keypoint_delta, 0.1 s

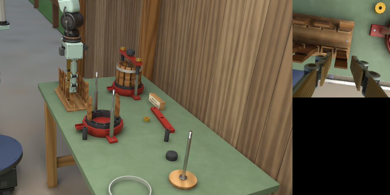R -326 695 1643, -1 100 0, 45 0 -89, 48. Base. Camera 832, 4 40 91, 100 -9 0

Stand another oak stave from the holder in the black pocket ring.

R499514500521500464485499536 B500500500
